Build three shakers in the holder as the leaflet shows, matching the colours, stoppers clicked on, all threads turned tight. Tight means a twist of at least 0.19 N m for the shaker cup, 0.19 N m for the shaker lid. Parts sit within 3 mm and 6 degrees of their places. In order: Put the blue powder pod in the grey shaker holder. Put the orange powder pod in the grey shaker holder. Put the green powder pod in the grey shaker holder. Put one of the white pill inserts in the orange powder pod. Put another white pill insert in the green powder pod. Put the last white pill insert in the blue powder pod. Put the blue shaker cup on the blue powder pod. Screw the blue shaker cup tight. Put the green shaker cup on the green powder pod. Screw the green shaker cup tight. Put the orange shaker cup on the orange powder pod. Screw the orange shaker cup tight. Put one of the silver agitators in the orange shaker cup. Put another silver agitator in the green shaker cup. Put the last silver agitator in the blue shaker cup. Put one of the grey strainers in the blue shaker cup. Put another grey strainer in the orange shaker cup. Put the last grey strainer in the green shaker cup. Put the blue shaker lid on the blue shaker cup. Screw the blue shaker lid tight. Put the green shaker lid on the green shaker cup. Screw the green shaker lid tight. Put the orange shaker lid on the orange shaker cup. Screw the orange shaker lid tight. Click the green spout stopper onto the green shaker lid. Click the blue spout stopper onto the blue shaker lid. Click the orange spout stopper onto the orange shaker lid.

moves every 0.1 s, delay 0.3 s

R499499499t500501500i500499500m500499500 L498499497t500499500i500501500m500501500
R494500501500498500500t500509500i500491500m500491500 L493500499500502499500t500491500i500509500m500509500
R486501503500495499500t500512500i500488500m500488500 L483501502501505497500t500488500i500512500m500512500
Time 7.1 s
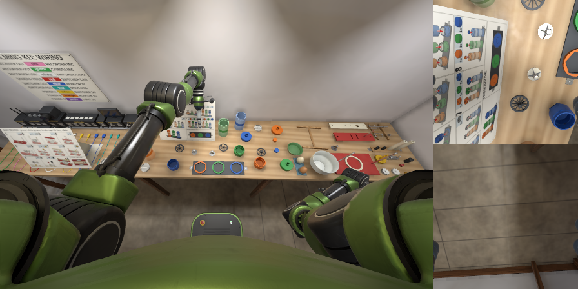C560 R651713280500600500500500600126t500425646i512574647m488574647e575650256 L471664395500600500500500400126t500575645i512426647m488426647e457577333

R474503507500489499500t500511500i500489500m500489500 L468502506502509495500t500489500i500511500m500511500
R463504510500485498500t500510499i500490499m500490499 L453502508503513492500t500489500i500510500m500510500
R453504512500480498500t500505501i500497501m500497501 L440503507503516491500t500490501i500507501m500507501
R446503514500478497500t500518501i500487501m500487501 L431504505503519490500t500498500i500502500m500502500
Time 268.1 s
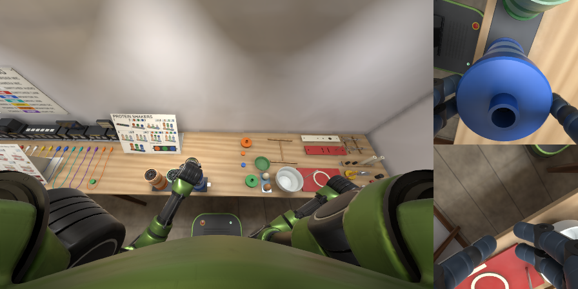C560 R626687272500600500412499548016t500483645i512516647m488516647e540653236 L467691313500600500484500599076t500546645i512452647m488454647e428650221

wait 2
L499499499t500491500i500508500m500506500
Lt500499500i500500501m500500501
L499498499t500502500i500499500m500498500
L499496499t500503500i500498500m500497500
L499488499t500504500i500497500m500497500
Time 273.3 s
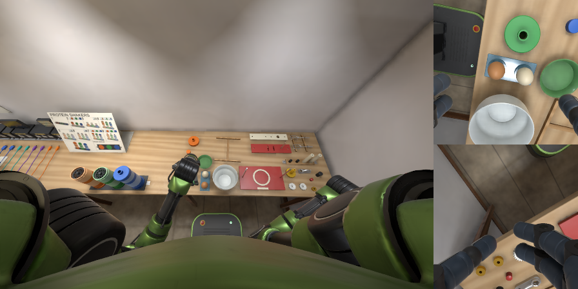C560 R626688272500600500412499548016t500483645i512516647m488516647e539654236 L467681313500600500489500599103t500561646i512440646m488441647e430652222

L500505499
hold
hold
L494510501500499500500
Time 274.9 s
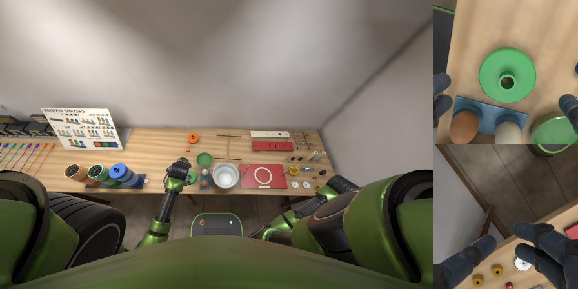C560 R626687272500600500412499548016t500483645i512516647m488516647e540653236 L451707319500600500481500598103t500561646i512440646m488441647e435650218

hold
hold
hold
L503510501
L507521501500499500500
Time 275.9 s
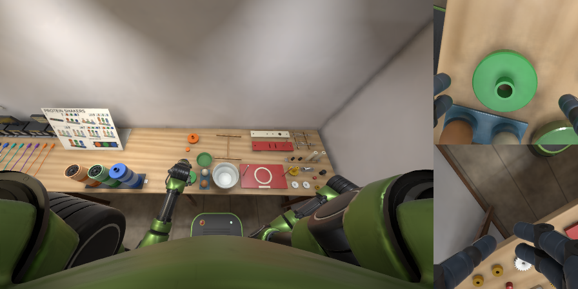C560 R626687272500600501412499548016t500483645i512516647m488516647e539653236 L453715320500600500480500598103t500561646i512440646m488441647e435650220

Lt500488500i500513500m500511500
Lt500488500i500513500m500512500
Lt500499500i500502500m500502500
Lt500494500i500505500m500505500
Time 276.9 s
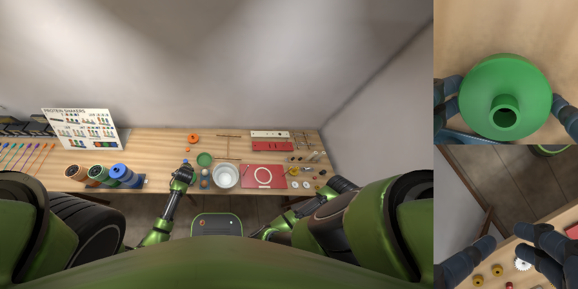C560 R626687272500600500412499548016t500483645i512516647m488516647e539653236 L453724320500600500480500598076t500547645i512454647m488453647e435651221

L498465499500499500500
L495455499500498500500
L490444499500495501500
L485436499500491501500
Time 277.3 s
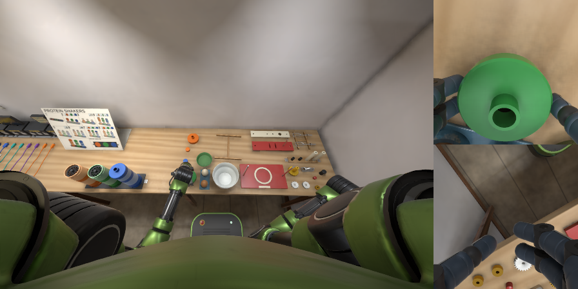C560 R626687272500600500412499548016t500483645i512516647m488516647e540653236 L453717320500600500480500598076t500547645i512454647m488453647e435651220

L477432498500487500500
L470433497500483500500
L463439497500479500500
L458445497499476500500
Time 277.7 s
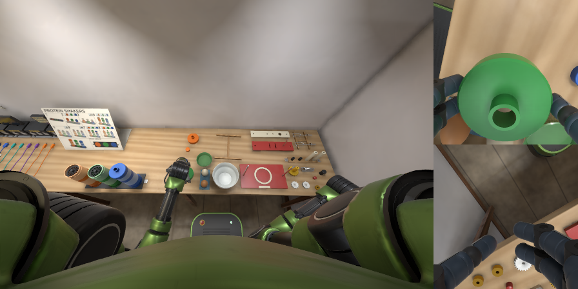C560 R626687272500600500412499548016t500483645i512516647m488516647e539653236 L448698320500600500471500596076t500547645i512454647m488453647e436650219

L455453497499475500500
L453459497499474501500
L453466497500474501500
L453471498500474501500
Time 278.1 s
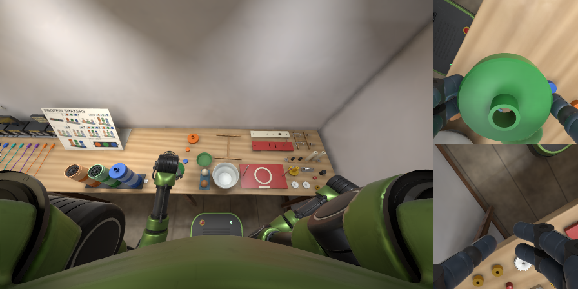C560 R626687272500600501412499548016t500483645i512516647m488516647e539653236 L437683319501600500451500587076t500547645i512454647m488453647e439651221

L453476498500474501500
L453479498500474501500
L452483497499473501500
L453485497499473501500
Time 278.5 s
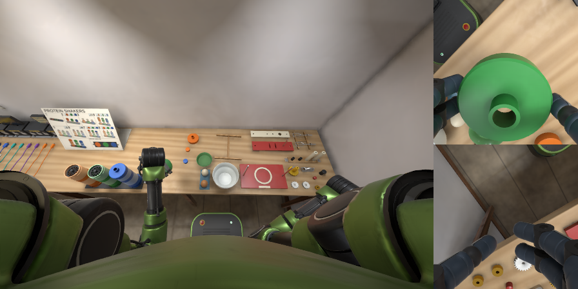C560 R626687272500600501412499548016t500483645i512516647m488516647e540653236 L423673319500600501429500571076t500547645i512454647m488453647e442652227

L453487497500473501500
L453488497500474500500
L453490497500474500500
L453491497500474500500
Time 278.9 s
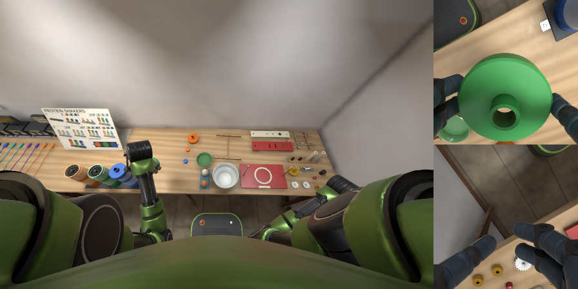C560 R626687272500600501412499548016t500483645i512516647m488516647e540653236 L408668318500600500412500548076t500547645i512454647m488453647e443653236

L453492497500474501500
L453492497500474501500
L453493497500474501500
L454494497500474501500
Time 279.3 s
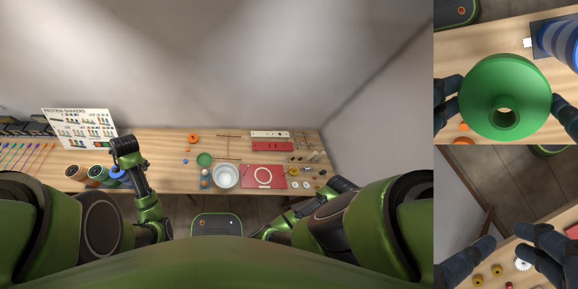C560 R626687272500600500412499548016t500483645i512516647m488516647e540653236 L392665317500600500402500518076t500547645i512454647m488453647e440654245

L454494497500474501500
L453495497500474501500
L453495496500474500500
L453496496500474500500
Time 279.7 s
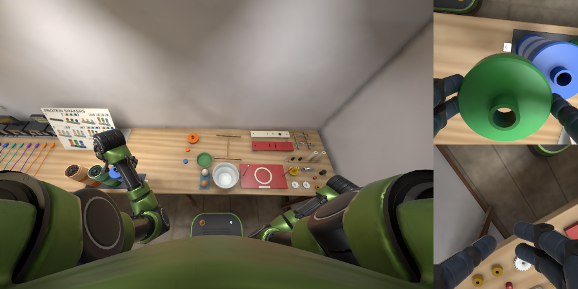C560 R626687272500600500412499548016t500483645i512516647m488516647e540653236 L380663317500600501400500494076t500547645i512454647m488453647e435653254

L454497496500474500500
L454499497500474501500
L454500497500474501500
L454501497500474501500
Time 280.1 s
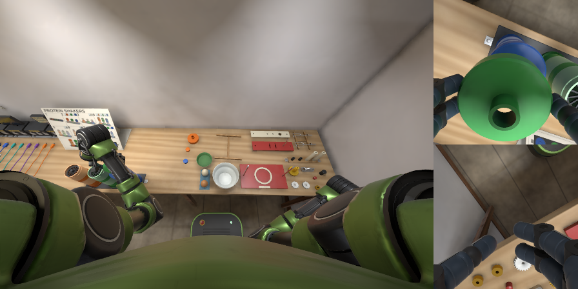C560 R626687272500600500412499548016t500483645i512516647m488516647e540653236 L365662316500600501406500466076t500547645i512454647m488453647e426650262

L454504496500474501500
L454507496500474500500
L455514496500475500500
L458521497500476500500
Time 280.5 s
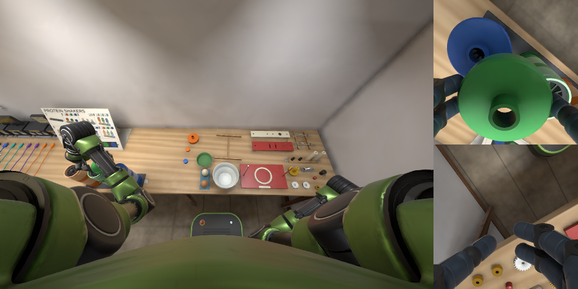C560 R626687272500600501412499548016t500483645i512516647m488516647e540653236 L349663315500600501421500438076t500547645i512454647m488453647e417647269

L468526497500482501500
L480527498500488501500
L491519498
L497510499
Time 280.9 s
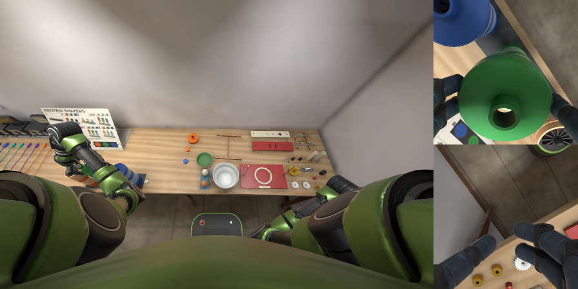C560 R626687272500600500412499548016t500483645i512516647m488516647e540653236 L337670314500600500438500421076t500547645i512454647m488453647e409642273

hold
hold
hold
hold
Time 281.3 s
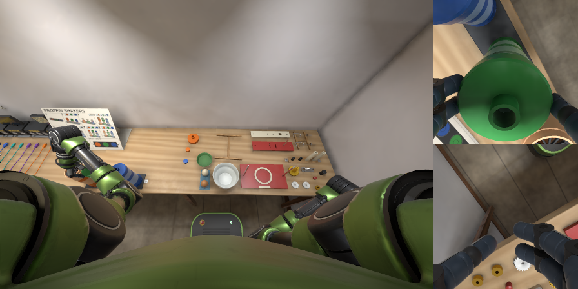C560 R626687272500600500412499548016t500483645i512516647m488516647e540653236 L335674314499600500441500419076t500547645i512454647m488453647e407642273

hold
L501501498500500499500
L501503497501500499500
L501505497
L501506498501500499500
L500509499
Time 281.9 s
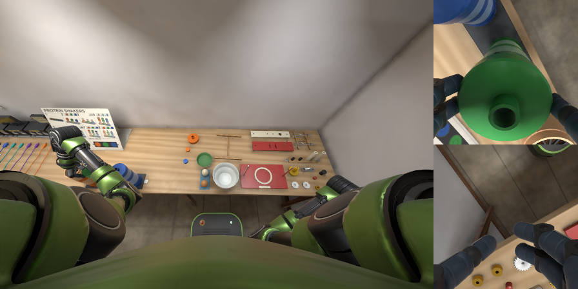C560 R626687272500600500412499548016t500483645i512516647m488516647e540653236 L335674314500600500441500419076t500547645i512454647m488453647e407642273

L500511499
L500509499
L500505500499503501500
L500501500499521501500
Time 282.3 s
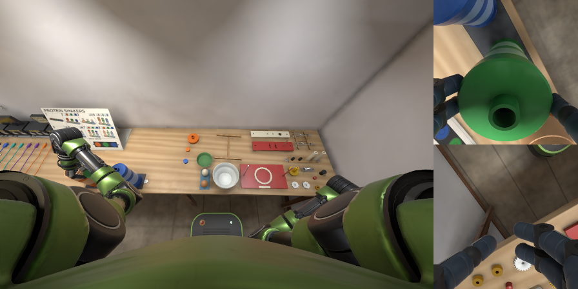C560 R626687272500600500412499548016t500483645i512516647m488516647e540653236 L335677314501600501441501419076t500547645i512454647m488453647e408642272

L501501500499541501500
L501501499500558500500
L501501499500567501500
L500501499500570501500
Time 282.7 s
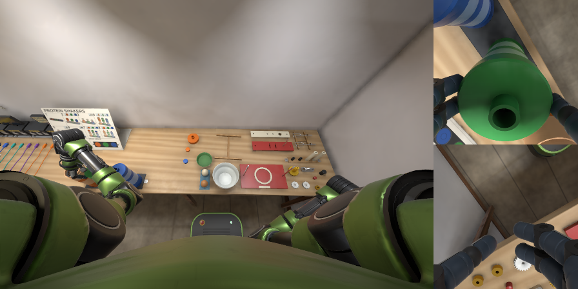C560 R626687272500600500412499548016t500483645i512516647m488516647e540653236 L335678314501600500429501430076t500547645i512454646m488453647e409644271

L500501499501569501500
L500501499501562501500
L500501499501552501500
L500501499501535502500
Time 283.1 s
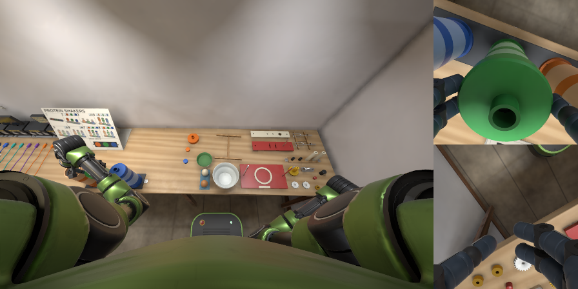C560 R626687272500600500412499548016t500483645i512516647m488516647e540653236 L335678315501600499400501503076t500547645i512454646m488454647e415648264

L500501499501520501500
hold
hold
hold
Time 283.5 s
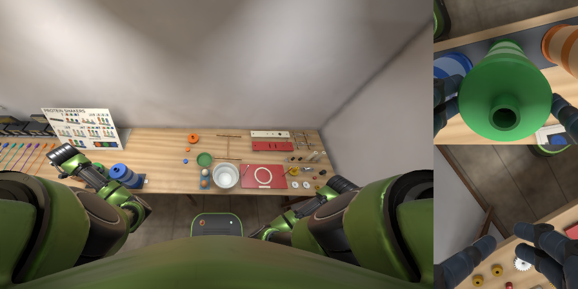C560 R626687272500600500412499548016t500483645i512516647m488516647e540653236 L334678315500600500408500539076t500547645i512454646m488454647e417649260

hold
Lt500487499i500512499m500511499
L501501499500499500500t500496500i500504500m500504500
L501501500500498500500t500501500i500499500m500499500
L501501500500494500500t500502500i500498500m500498500
L501501499500475500500t500503500i500497500m500497500
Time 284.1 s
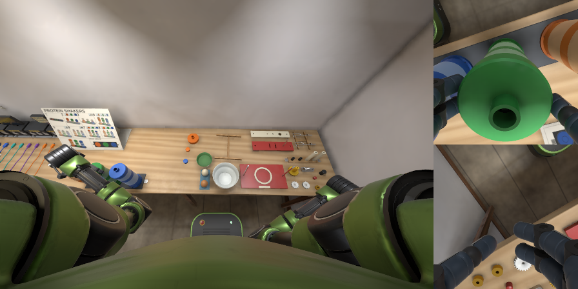C560 R626687272500600500412499548016t500483645i512516647m488516647e540653236 L334678314500600500409501540077t500547645i512453646m488453646e417649260

L501500499500454500500t500504500i500496500m500496500
L500499499500437501500t500507500i500494500m500494500
L500498499500428501500i500496500m500496500
L499498499499425501500t500503500
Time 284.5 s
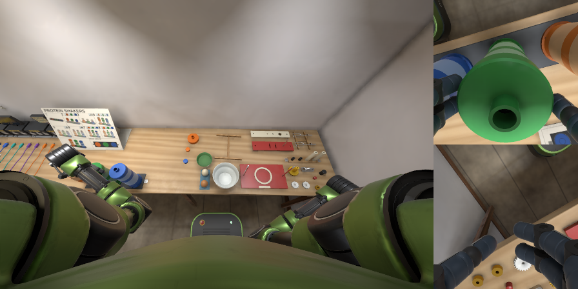C560 R626687272500600500412499548016t500483645i512516647m488516647e540653236 L335679314501600500402501521083t500551645i512450646m488450646e417649261

L500498499499425501500
L499498499499433501500
L500498499499444501500t500494501i500505500m500505500
L500498499499463501500t500486501i500512500m500512500
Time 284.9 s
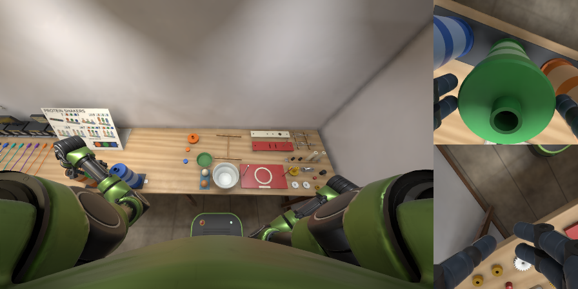C560 R626687272500600500412499548016t500483645i512516647m488516647e540653236 L335679314501600501415502447092t500556645i512447646m488447646e412645268

Lt500494501i500504501m500504501
L500498498499493500500t500498500i500502500m500502500
L501499499500503500500t500496500i500504500m500504500
L501499499500523499500t500489499i500510499m500510499
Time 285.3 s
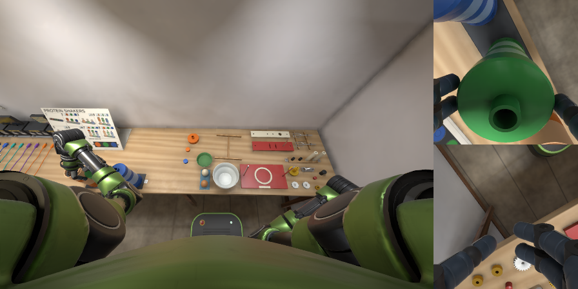C560 R626687272500600500412499548016t500483645i512516647m488516647e540653236 L335679314500600500450500413079t500548646i512453647m488452647e407642273

L501500499500544500500t500482498i500514499m500515499
L501499499500560500500t500482498i500514499
L501499499500568501500t500482498i500515499m500515499
L501499499500571501500
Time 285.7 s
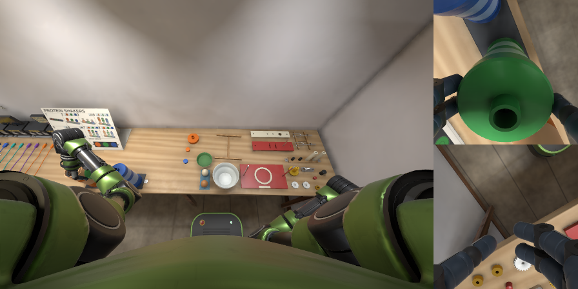C560 R626687272500600500412500548016t500483645i512516647m488516647e540653236 L335679314501600500437501423077t500547645i512454646m488453646e409643272

L501499499501571501500m500516499
L500499499501564501500
L500499499501554501500
L500499499501540501500
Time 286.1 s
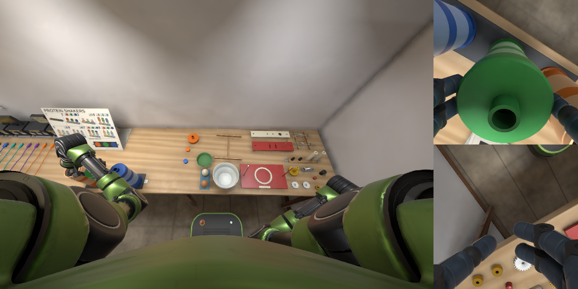C560 R626687272500600500412499548016t500483645i512516647m488516647e540653236 L335679314501600499403501476076t500547645i512454646m488453646e415647264

L500499499501527501500t500487500i500511500m500512500
Lt500496500i500504500m500504500
L500498499501506500500t500501500i500499500m500499500
L500498499501501500500t500502500i500498500m500498500
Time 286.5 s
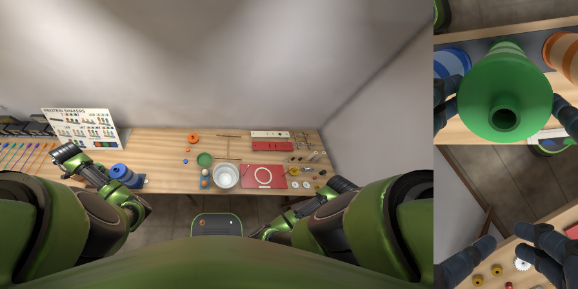C560 R626687272500600500412499548016t500483645i512516647m488516647e540653236 L335679315500600499406500535076t500547645i512454646m488453646e418649260

L500499499500495500500t500503500i500497500m500497500
L501499498500476500500t500504500i500496500m500496500
L501499498500454500500t500507500i500494500m500493500
L501499499500437500500t500505500m500496500
